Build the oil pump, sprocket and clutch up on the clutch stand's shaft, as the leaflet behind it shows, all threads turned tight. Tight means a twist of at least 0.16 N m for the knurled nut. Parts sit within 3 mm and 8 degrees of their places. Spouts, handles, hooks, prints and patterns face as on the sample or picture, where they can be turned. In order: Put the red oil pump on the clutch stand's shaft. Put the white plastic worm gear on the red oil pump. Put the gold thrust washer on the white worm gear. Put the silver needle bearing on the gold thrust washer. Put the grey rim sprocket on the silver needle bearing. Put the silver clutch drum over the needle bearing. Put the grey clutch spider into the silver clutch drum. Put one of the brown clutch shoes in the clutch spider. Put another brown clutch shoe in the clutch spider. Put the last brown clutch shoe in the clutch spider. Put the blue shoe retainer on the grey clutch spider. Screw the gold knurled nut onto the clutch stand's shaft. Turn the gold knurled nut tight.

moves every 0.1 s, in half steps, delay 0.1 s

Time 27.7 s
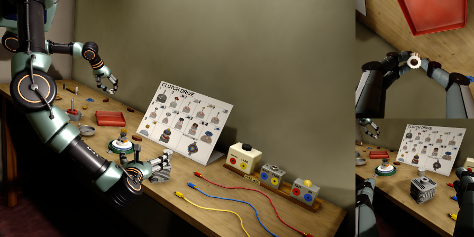C520 R489619469510507599598485491126t500425646i512574647m488574647e424563418 L424614629540583539408538514016t500518646i512485647m488486647e324564589

B466480534
B479488522
B491495510
hold
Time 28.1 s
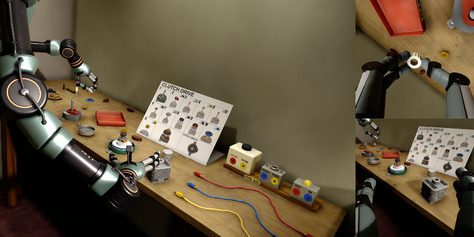C520 R485619468503507600599485498126t500425646i512574647m488574647e424563413 L408614623537583542408538507016t500518646i512485647m488486647e311564576

hold
hold
hold
hold
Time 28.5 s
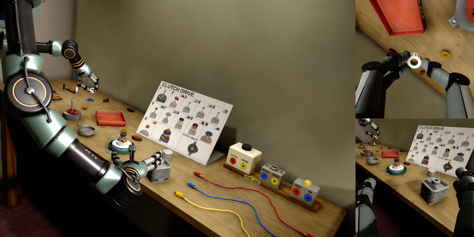C520 R486619470503507600599486498126t500425646i512574647m488574647e424563413 L410615625537583542408537507016t500518646i512485647m488486647e312564576

hold
hold
hold
hold
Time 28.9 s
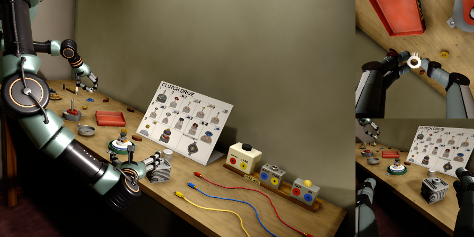C520 R486619469503507600599486498126t500425646i512574647m488574647e423563413 L409615624537583542408538507016t500518646i512485647m488486647e312564576

L496500499497500501500
L486500493488502511500
L473500486476502519500
L462504481469502523500
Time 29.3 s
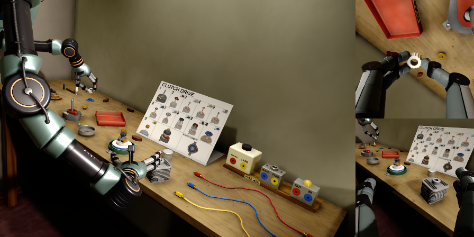C520 R486619469503507600599486498126t500425646i512574647m488574647e423563413 L406615623531589534405531505016t500518646i512485647m488486647e312563581

L453510477469504523500
L446516473469504523500
L445518470469504523500
L448516472475502519500
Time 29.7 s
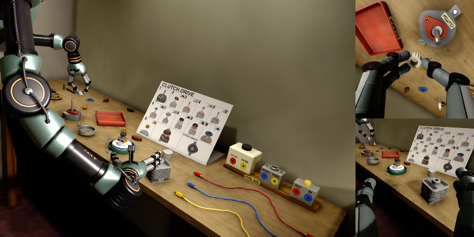C520 R486619470503507600599486498126t500425646i512574647m488574647e424563413 L396619617516598512401516502016t500518646i512485647m488486647e309557590

L457514477483502513500
L473508486491500507500
hold
L496500499498500499500
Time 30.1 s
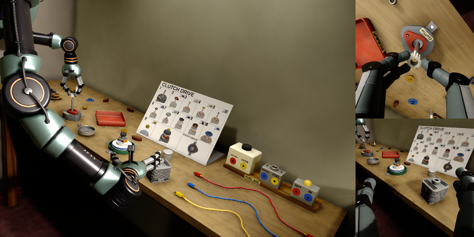C520 R486619470503507600599486498126t500425646i512574647m488574647e423563413 L390621613510599504400510502016t500518646i512485647m488486647e307554592

hold
hold
L500504500
L501510498
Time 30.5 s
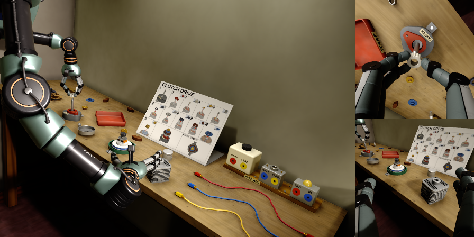C520 R486619470503507600599486498126t500425646i512574647m488574647e423563413 L390621613510599503401510502016t500518646i512485647m488486647e307554592

L501512498
L499512497
L498512499
L498514499
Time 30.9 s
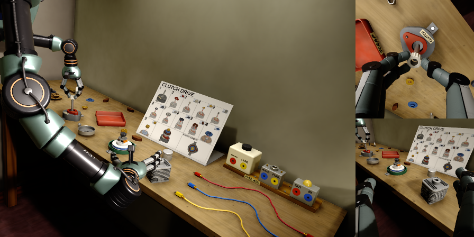C520 R486619470503507600599486498126t500425646i512574647m488574647e423563413 L390624613510599503401510502016t500518646i512485647m488486647e308556590

L498524499
L498534499i500508497m500504499
L498540499
L498540499
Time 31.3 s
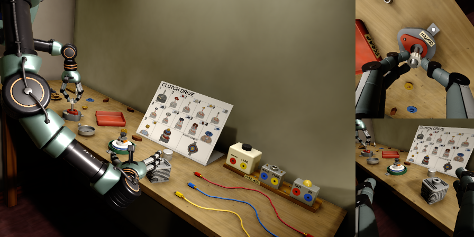C520 R486619470503507600599486498126t500425646i512574647m488574647e423563413 L390631613510599503401510502016t500518646i512485647m488485647e310560585

L498538499
L498538499
L498528499
L498514499
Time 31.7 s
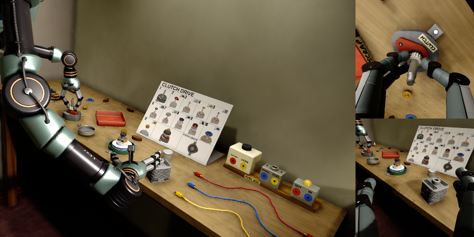C520 R486619469503507600599486498126t500425646i512574647m488574647e423563413 L390639613510599503401510502016t500518646i512485647m488485647e313563581

L498504499
hold
hold
L499502502t500495499i500506498m500504499
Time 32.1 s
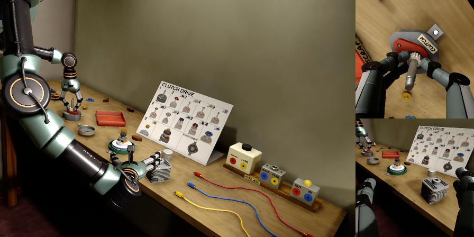C520 R486619469503507600599486498126t500425646i512574647m488574647e424563413 L390639613510599504401510502016t500518645i512484647m488485647e313563581

L500498500t500498500i500502500m500501500
L498484499t500501500i500499500m500499500
L497470501t500502500i500498500m500498500
L497452501t500503500i500497500m500496500
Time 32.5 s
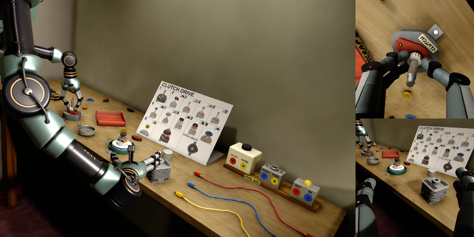C520 R486619470503507600599486498126t500425646i512574647m488574647e423563413 L390636613510599503401510502019t500520646i512483647m488484647e312562582

L498442499t500504500i500496500m500495500
L499438497t500509499i500489499m500489499
L499442502t500506499i500491499
L502458520499492502500t500504500m500494500
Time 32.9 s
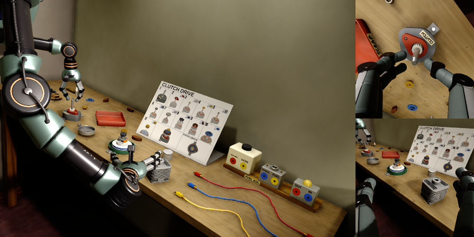C520 R486619469503507600599486498126t500425646i512574647m488574647e423563413 L390624613510599504401510502035t500527645i512475647m488475646e308556590

L505482542497486503500i500498500
L508496564497482503500
L510502582497482503500
L512510589497482503500
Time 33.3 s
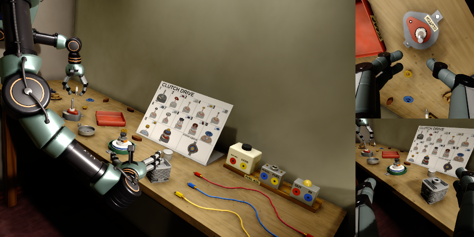C520 R486619470503507600599486498126t500425646i512574647m488574647e423563413 L392622626507600503401508490038t500528646i512473647m488473647e313554598

L513516591499482504500
L513528585499482504500
L512542580499482504500
L510558563499482502500
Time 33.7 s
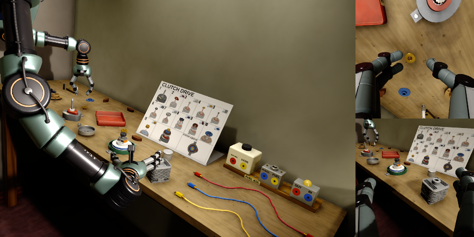C520 R486619470503507600599486498126t500425646i512574647m488574647e423563413 L395628644504600501403504476038t500528646i512473647m488473647e326557602

L506568544501484503500
L501566522501488503500
L498550506501492503500
L498528499
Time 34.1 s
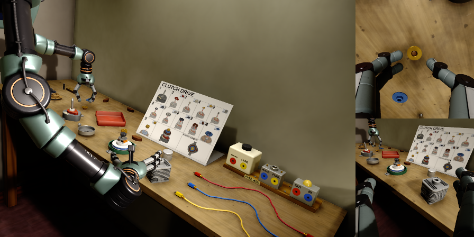C520 R486619470503507600599486498126t500425646i512574647m488574647e423563413 L396642651502600501405502467038t500528646i512473647m488473647e337561600

hold
hold
hold
L496504499
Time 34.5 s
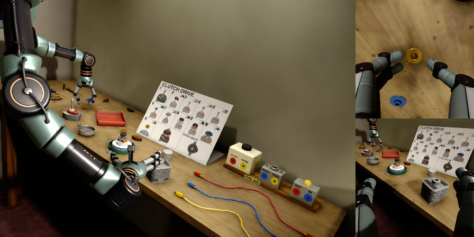C520 R486619469503507600599486498126t500425646i512574647m488574647e423563413 L396643651502600501406502467038t500528646i512473647m488473647e338561599

L499510497
L499516497
L499520497
L498518499
